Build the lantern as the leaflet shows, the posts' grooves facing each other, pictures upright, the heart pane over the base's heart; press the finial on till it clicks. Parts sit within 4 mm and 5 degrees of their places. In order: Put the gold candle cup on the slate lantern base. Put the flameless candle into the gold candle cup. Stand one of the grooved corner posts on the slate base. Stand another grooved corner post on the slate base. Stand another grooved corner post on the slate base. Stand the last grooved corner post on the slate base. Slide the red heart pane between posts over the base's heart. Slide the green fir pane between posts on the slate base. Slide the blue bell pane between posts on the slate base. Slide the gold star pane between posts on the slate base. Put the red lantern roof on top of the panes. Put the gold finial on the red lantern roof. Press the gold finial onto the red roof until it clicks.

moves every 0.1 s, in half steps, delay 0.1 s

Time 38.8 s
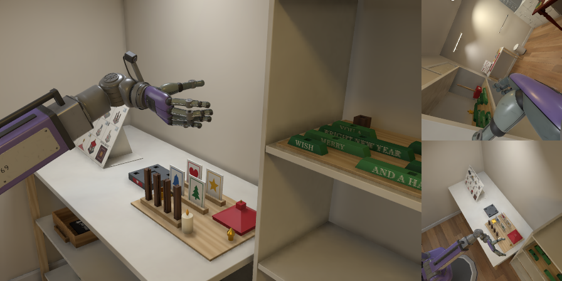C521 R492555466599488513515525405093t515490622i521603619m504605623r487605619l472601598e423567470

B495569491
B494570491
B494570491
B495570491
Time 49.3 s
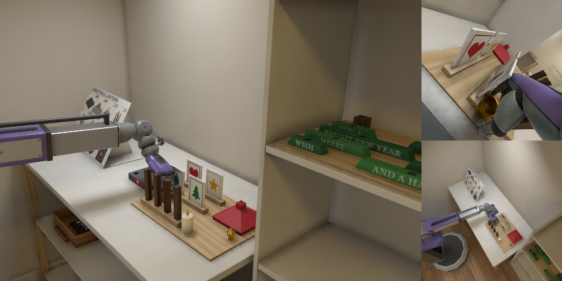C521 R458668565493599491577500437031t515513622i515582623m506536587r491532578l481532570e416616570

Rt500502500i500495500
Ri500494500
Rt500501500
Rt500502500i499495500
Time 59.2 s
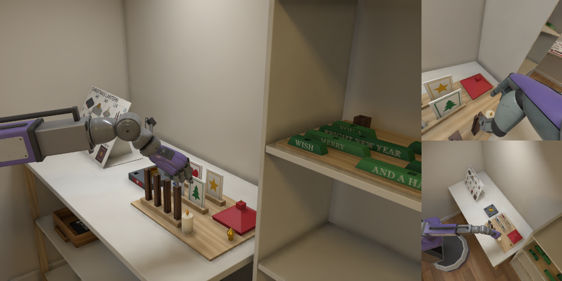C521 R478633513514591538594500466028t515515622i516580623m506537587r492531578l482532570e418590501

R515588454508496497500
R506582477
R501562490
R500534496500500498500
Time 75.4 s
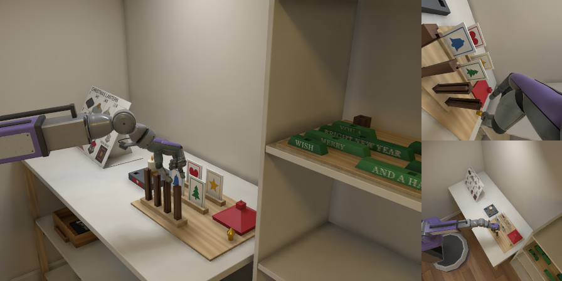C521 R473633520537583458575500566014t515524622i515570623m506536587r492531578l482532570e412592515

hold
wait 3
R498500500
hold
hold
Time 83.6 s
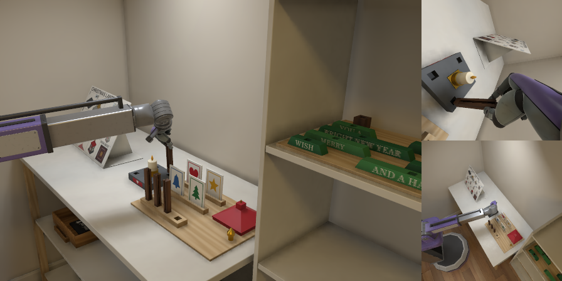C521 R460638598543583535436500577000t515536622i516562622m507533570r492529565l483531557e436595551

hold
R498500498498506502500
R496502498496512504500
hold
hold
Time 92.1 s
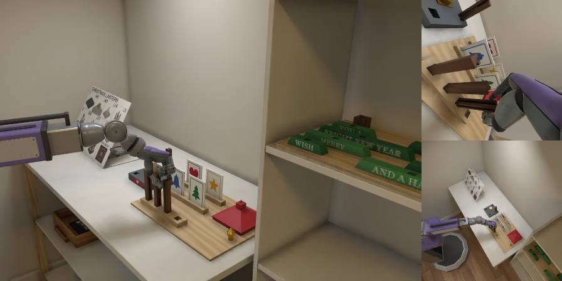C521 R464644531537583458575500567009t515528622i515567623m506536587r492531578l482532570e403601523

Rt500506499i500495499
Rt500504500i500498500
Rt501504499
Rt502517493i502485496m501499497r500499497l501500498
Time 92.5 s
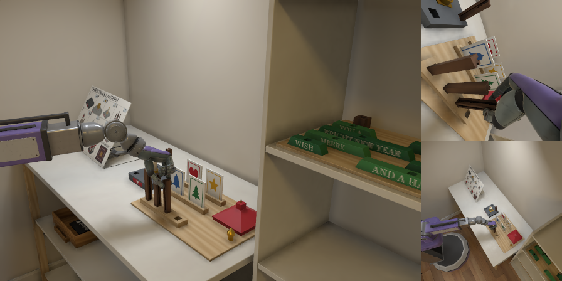C521 R464644531537583458575500567002t515532622i516563622m506536587r492531578l482532570e403601523

Rt504529485i505471489m501498496r500499496l502499496
Rt504531483i506466485m500498496r500499496
R500488498t504531483i506466485m500498496r500499496l502499496
R500478498m500498496r500499496l501499496
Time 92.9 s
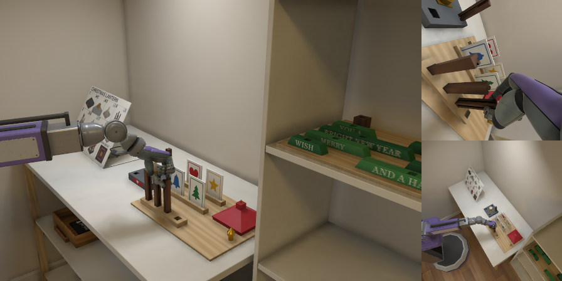C521 R464644531537583458575500567000t516536621i517562622m506534582r492530575l483531566e403601523

R498472498m500499496r500499496l501499496
R498474498m500499496r500499496l501499496
R500482498t504528486i505469487m500499496r500499496l501500497
Rt504526487i505471488m501499496r500499496
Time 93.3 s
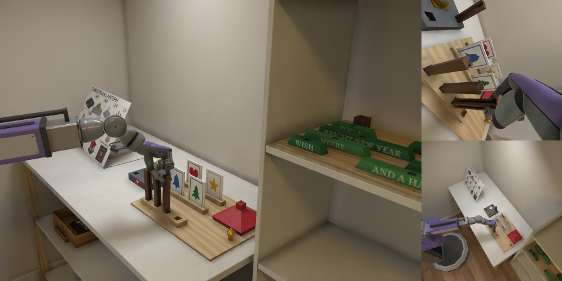C521 R464639531537583458575500567000t515536621i517562622m506533578r492529571l484530562e403597523

Rm501499496r500499496l500501498
Rm500499496r500500496
hold
R498486500m500500497r500500497l500501499
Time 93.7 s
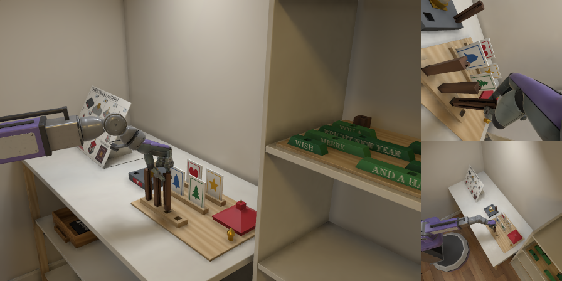C521 R464638531537583458575500567000t515536621i516562622m507532572r492528567l483530558e403597523

R498464500
R498436502502498500500
R498412504502496500500m500501499r499501498
R495400511500492500500
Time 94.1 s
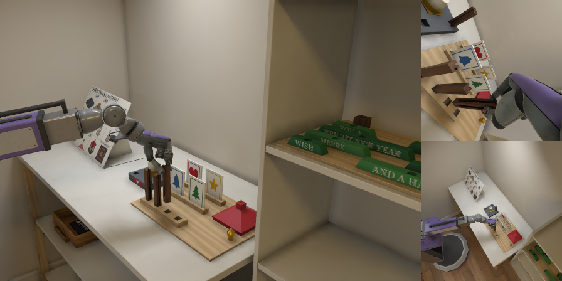C521 R464629532537583459574500567000t515536621i516562622m507532570r492528565l483531557e403591523

R494392519500488498500t504529484i506468486
R490398533500480498500t504531483i507466485
R487410548500472500500
R485430560500466500500
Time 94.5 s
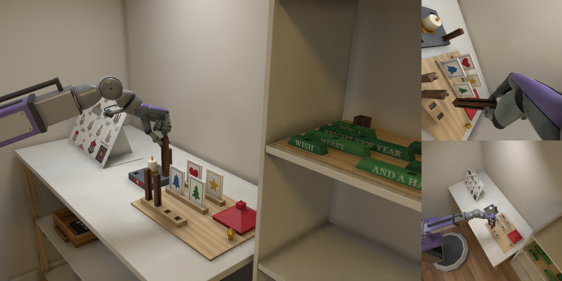C521 R462608537542583463566500575000t515536621i516562622m507533570r492529564l483531557e402574524

R481456564500464500500
R481480566502462500500
R481498566502460502500
R481506568502460502500
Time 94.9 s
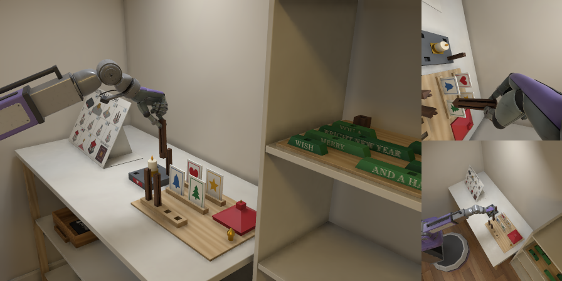C521 R459600552550583475544500590000t515536621i516562622m507533570r492529564l483531557e402565528

R483510566502462500500
R483512566502462500500
R481512566502460500500
R481510568502460502500
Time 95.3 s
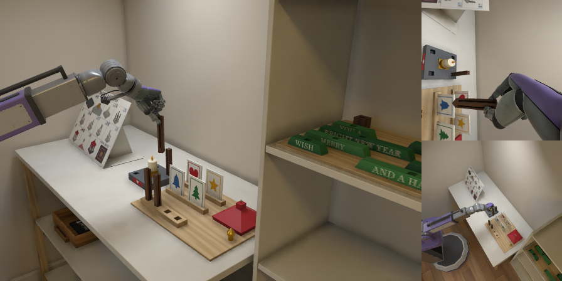C521 R455602566555583490518500598000t515536621i516562622m507533570r492529564l483531557e404566533

R483510568502460502500
R483512566500460502500
R483512566500460500500
R483510566502460500500t505530484
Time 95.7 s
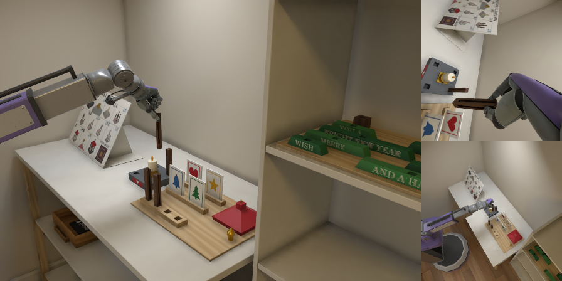C521 R452604581555583506489500599000t515536621i516562622m507533570r492529564l483531557e408567540

R483510566502462502500
R483512566502462502500
R483516568502460502500
R485524566500460502500
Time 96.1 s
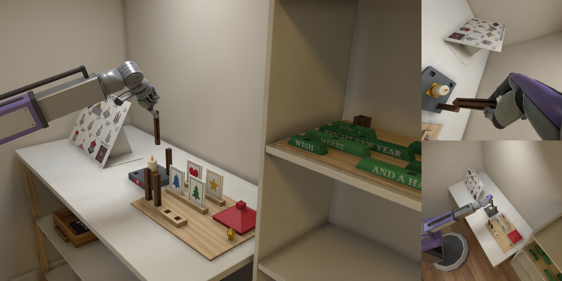C521 R448606596551583521463499593000t515536621i516562622m507533570r492529564l483531557e413569548

R485536566500460502500
R487556562502464500500
R488578554502468500500
R489588542500476502500
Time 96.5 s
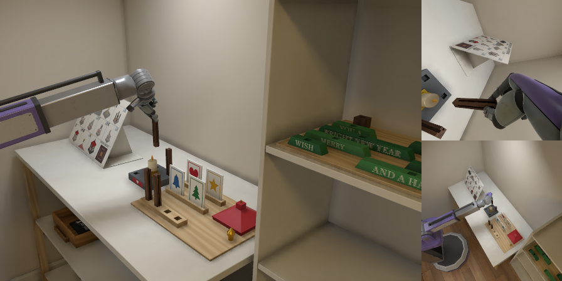C521 R445616610544583534439499579000t515536621i516562622m507533570r492529564l483531557e421575559

R493584525500484502500
R497570510500492500500
R498552502
R498536498
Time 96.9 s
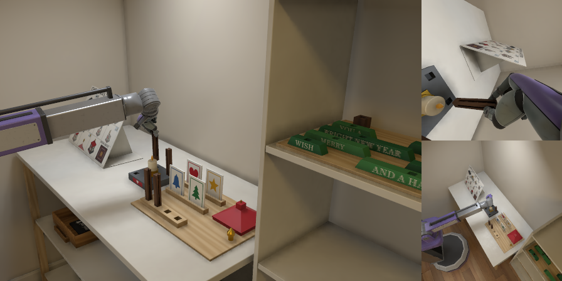C521 R444633616539583538431499573000t515536621i516562622m507533570r492529564l483531557e424590565

R498524496
R500514498
R500504498
hold
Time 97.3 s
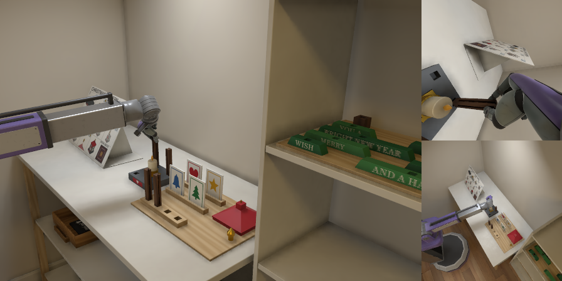C521 R444638616539583538431499573000t515536621i516562622m507533570r492529564l483531557e424596565

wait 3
R498496496t504529484i507465484
hold
R500496496
hold
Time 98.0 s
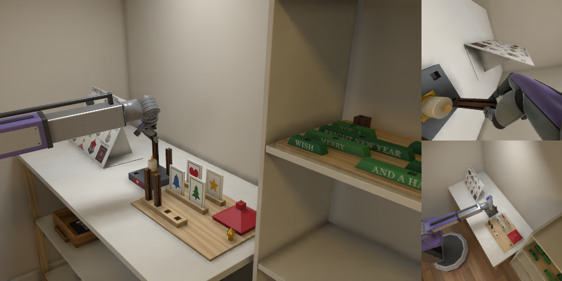C521 R444638616539584538431499573000t515536621i516562622m507533570r492529564l483531557e424596565

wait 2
R498500500
R496502502
R498500502
hold
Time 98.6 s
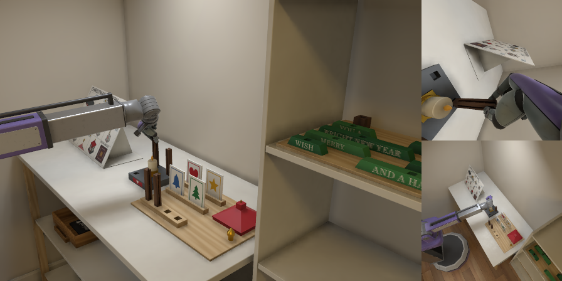C521 R444638616539584538431499573000t515536621i516562622m507533570r492529564l483531557e424596566

hold
hold
R498500498
R498504498
R498506498
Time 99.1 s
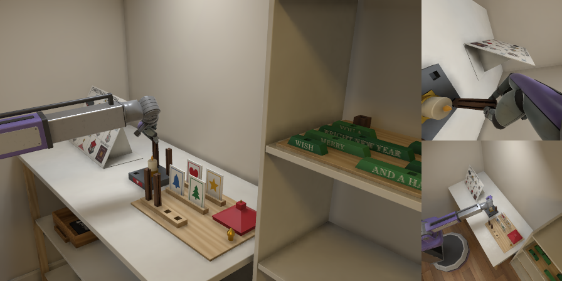C521 R444639617539584538431499573000t515536621i516562622m507533570r492529564l483531557e424596566

R498506496
R498506496
R500506498
R500504498
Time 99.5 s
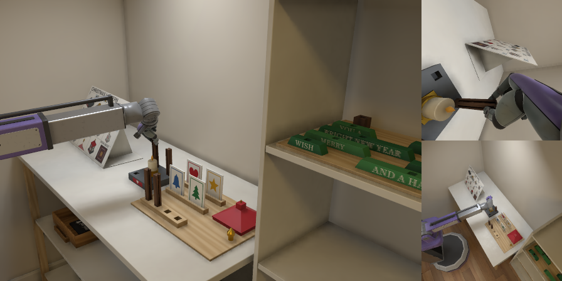C521 R443641616539584538431499573000t515536621i516562622m507533570r492529564l483531557e424598566

hold
hold
hold
R500504498
R500512498
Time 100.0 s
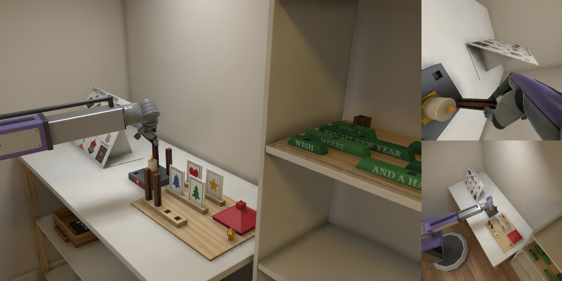C521 R444641617539584538431499573000t515536621i516562622m507533570r492529564l483531557e424599566

R498516498
R498512496t503523490i505473490r500500499
Rt501508497i502491498
R500500498t500499500i500501500r499500500
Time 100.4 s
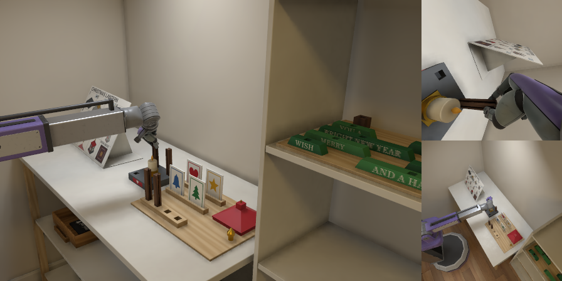C521 R444645616539583538431499573000t515535621i516562622m507533570r492529564l483531557e424601566

Rr499500500
Rr500500499
Rt500500499i499500500r500500499
Rt500498500i500502500
Rt500493500i500506500m500500504r500500503l500499504
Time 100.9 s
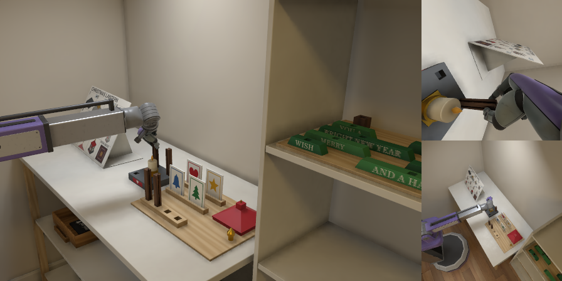C521 R444645617539584538431499573001t515533621i515565622m507533570r492529565l483531557e424602566

Rt501492500i500507500m500501505r500499505l500500504
Rt500495501i499505501m499502511r500502508l500500508
Ri500501501m499501506r500502507l500500505
Ri500498500m500501504r500501504l500500506
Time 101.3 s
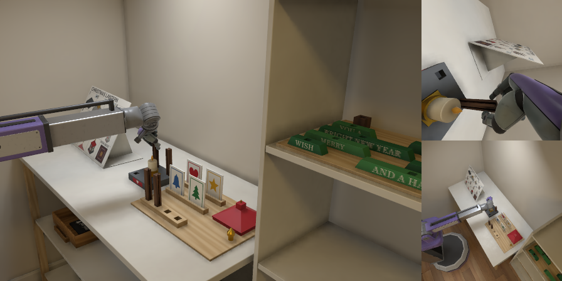C521 R444645617539584538431499573012t515526622i515572623m507534578r492529572l483531563e424602566

Rm500501503r499501504l500501506
Rr499501503l500502505
Rm500501503l500501502
Rm500501503r500501501l500501502
R498486496m500501503
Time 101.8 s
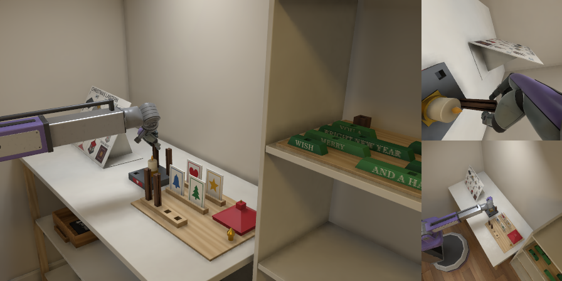C521 R444645617539584538431499573011t515526622i515569623m507535582r491531578l482532569e424602566

R498464496m500501503
R498452486502506500500t500498500i500502500
R501454470502520500500
R499468454500532500500
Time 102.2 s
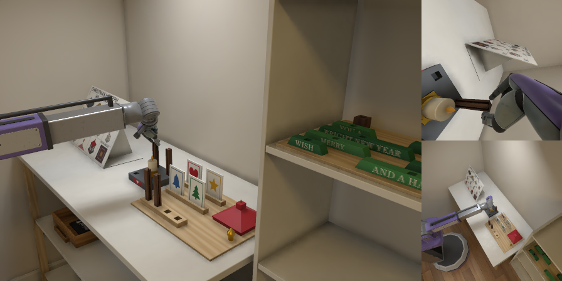C521 R443639616540583538432499574012t515525622i515570623m507536586r491532579l482532570e423597565

R498478448500536500500
R498486446500538498500
R498490446500538498500
R498492448500538500500
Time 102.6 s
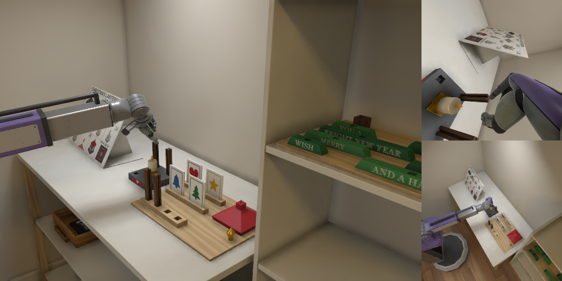C521 R444635606548583527452499588015t515524622i515571623m507536586r491532579l482532570e414593556

R500492448500538500500
R500492448500538498500
R498492446500538498500
R498492446500538498500
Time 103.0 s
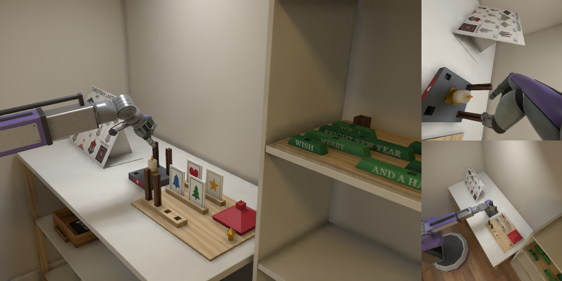C521 R444633593554583511481499598015t515524622i515571623m507536586r491532579l482532570e402592547

R500492448498538500500
R500492448498538500500
R502492447498538498500
R502494447500538498500
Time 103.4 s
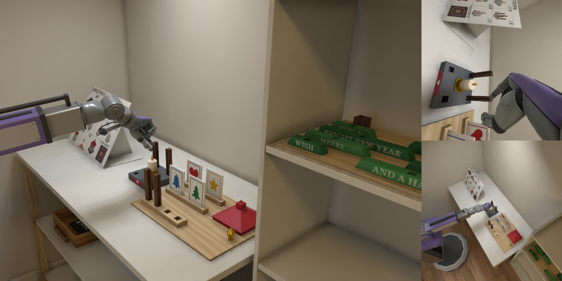C521 R444632583555583498506499600015t515524622i515571623m507536586r491532579l482532570e397591544

R500494448500540500500
R500492448498538500500
R502492447498538500500
R502494447498538500500
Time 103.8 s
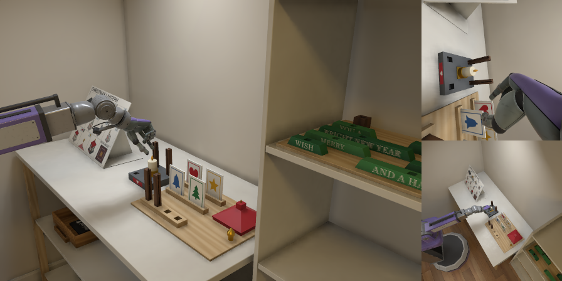C521 R445631572553583483533499594015t515524622i515571623m507536586r491532579l482532570e391591541

R502496447498538498500
R502498447498540498500
R502500447498540500500
R503508451498536500500
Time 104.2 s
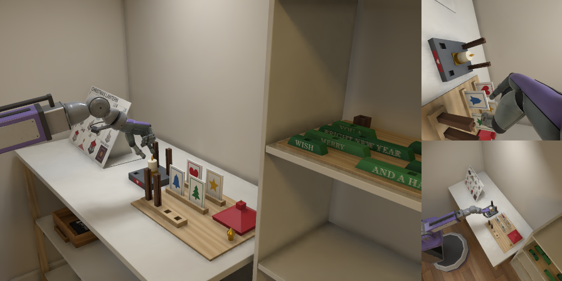C521 R445630560546583469558499582015t515524622i515571623m507536586r491532579l482532570e387590539

R503520457498530500500
R503522470498522500500
R500512484
hold
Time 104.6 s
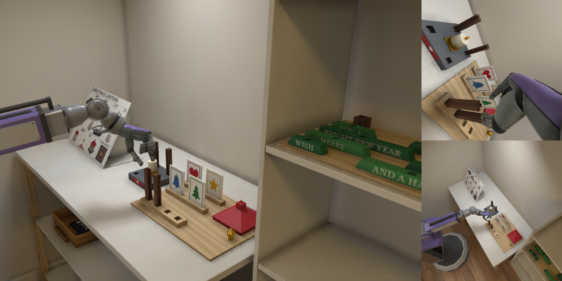C521 R446633552538583459574499567015t515524622i515571623m507536586r491532579l482532570e386593539

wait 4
R500500498
hold
R500500498
hold
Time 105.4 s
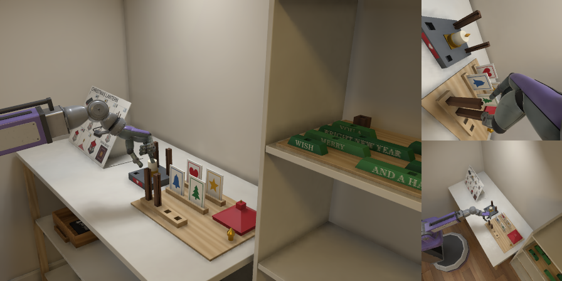C521 R446634551537583458575500567015t515524622i515571623m507536586r491532579l482532570e386593539

hold
R500516500
R500532500500502502500
R500536500
R500530502
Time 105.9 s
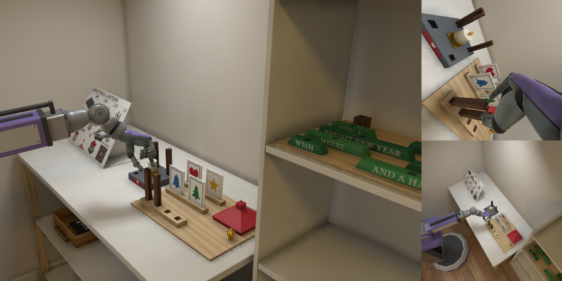C521 R446639551536583458575500566015t515524622i515571623m507536586r491532579l482532570e387596539

R498524500
R498518498
R498510498
hold
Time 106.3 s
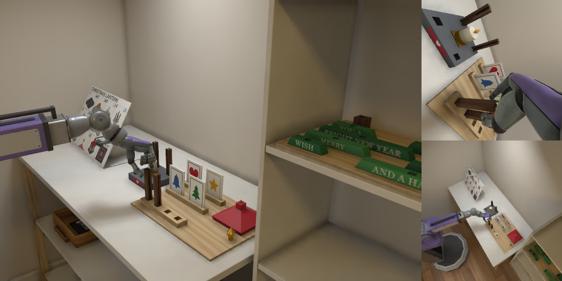C521 R445644552536583458575501566015t515524622i515571623m507536586r491532579l482532570e387601540

hold
R500498498t500505500i499498500
Rt500506500i499497500
Rt500506500i500496500
Rt500505500i501495500
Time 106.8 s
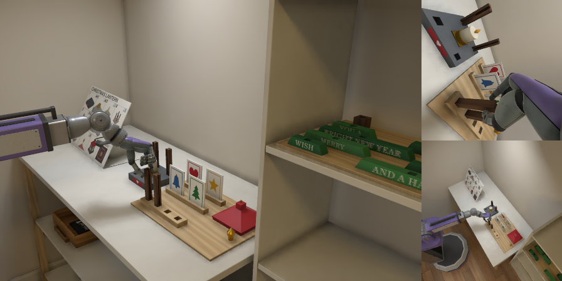C521 R445644552536583458575500566009t515528622i515569623m507536586r491532579l482532570e387601540

Rt500505500i501494500
Rt500505500i501495499
Rt500505500i500495499
Rt501506498i501494499r500499499
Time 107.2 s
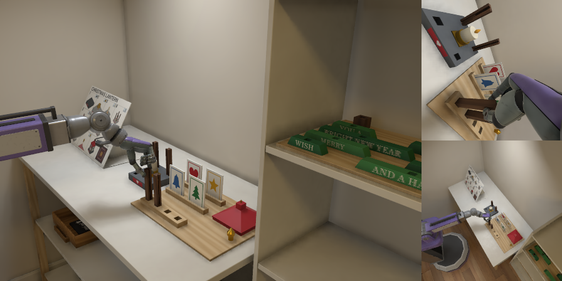C521 R445644552536583458575500566002t515533623i516563622m507536586r491532579l482532570e387601540

Rt502519491i503480494m500499497r500499496l501499498
Rt504531483i506467487m500498496l501499496
R500494498t505533481i507464484m500498496r500499496l502499496
R500482498t505534481i507464483m500498496r500499496l502500496
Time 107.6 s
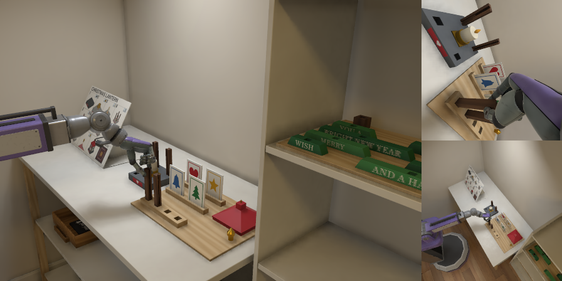C521 R446644552536583458575500566000t515535621i516561622m507535583r491531576l482531567e387601540

R500474498m500498496r500499496l501500496
R500472498m500499496r500499496l501499496
R500478498m500499496r500499496l500499496
Ri507465484m500499496r500499496l500500496
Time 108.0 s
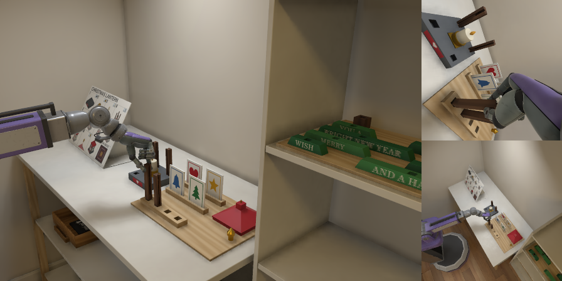C521 R446639552536583458575500566000t514535622i516561622m507533578r492530572l484531562e387598540

Rm500499496r500499496
Rm500499496r500499496l500501498
Rt506534481m500500496r500500496
R498496500500498500500
R497488508500486500500m500501498r500500497
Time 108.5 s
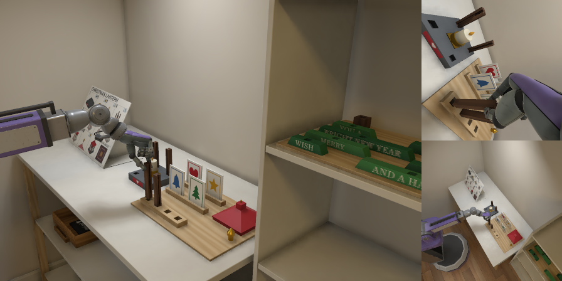C521 R446638552536583458575500566000t514535622i516561622m507532573r492528566l483531557e387597540

R496482515500474500500
R494484519500466500500
R494492521500462500500
R494496523502462500500
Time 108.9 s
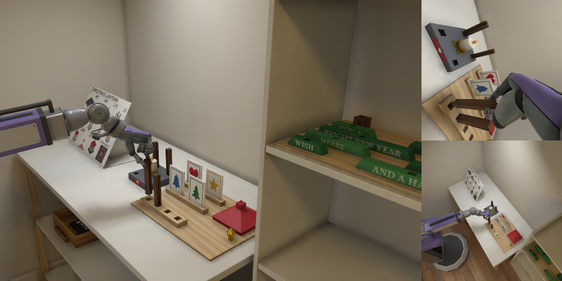C521 R445636555543583464564501577000t514535622i516561622m507533571r492528565l483531557e387595538

R494498523502462500500
R494498523500462500500
R494500521500462500500
R494500521502460502500
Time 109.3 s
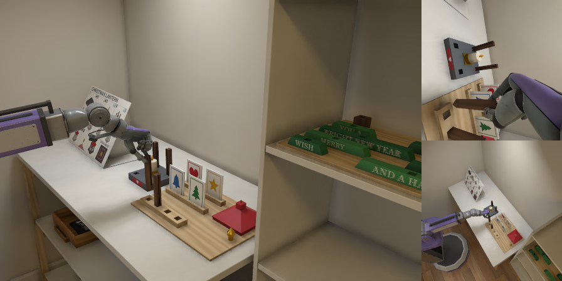C521 R444636561551583476540501591000t514535622i516561622m507533571r492528565l483531557e388594534

R494500523502460502500
R496500523500462500500
R496500523500462500500t507534481m500500499r500501498l501500500
R496500523502462502500
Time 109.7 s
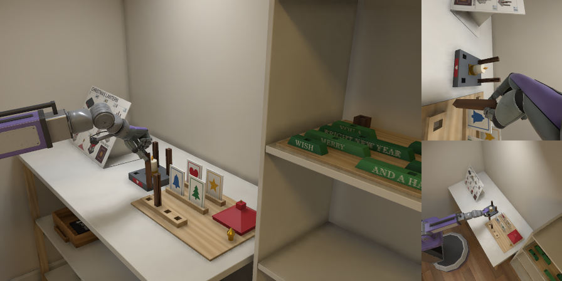C521 R443636566555583491514501599000t514535622i516561622m507533571r492528565l483531557e392595532

R496498521502460502500
R496498521500460500500
R496500523500462500500
R496500523500462502500
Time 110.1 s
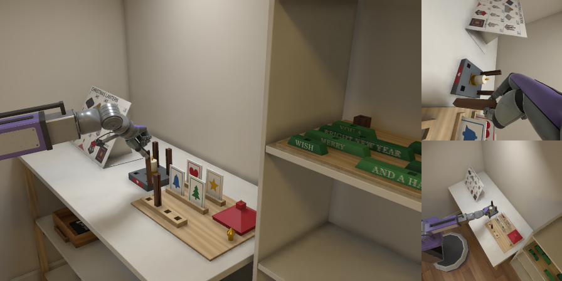C521 R443636572556583507485501599000t515535622i516561622m507533570r492529564l483531556e399594531

R496500523500462502500
R496500521500462502500
R498500522502462500500
R498500522502462500500
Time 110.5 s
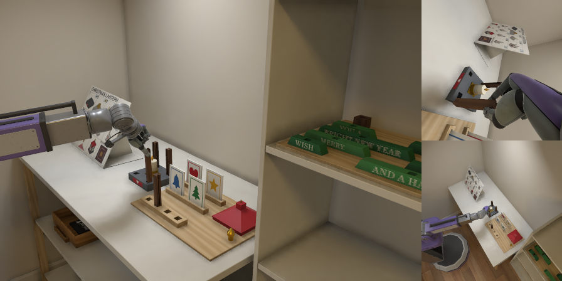C521 R442636578551583522459501591000t515535622i516561622m507533570r492529564l483531556e407594533

R498500520500464502500
R498504514500474502500
R499510508500484500500
hold
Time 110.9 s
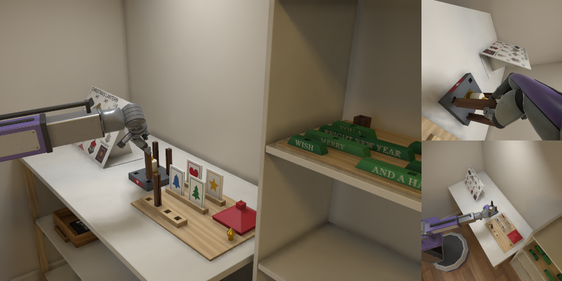C521 R441637582544583534438501578000t515535622i516561622m507533570r492529564l483531556e416595536

hold
hold
hold
R498500498498504502500
R498502500498508504500
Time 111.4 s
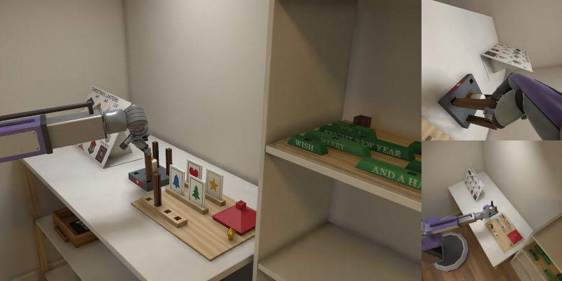C521 R441638583543583535436501577000t515535622i516561622m507533570r492529564l483531556e417596537

hold
hold
hold
R500500498
R500504498
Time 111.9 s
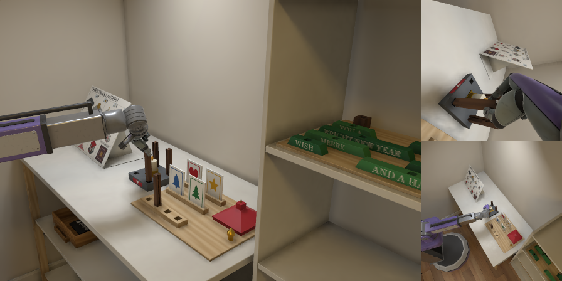C521 R441639583543584533438500579000t515535622i516561622m507533570r492529564l483531556e416596537

R500506498
R498506498
R498508498
R500508498
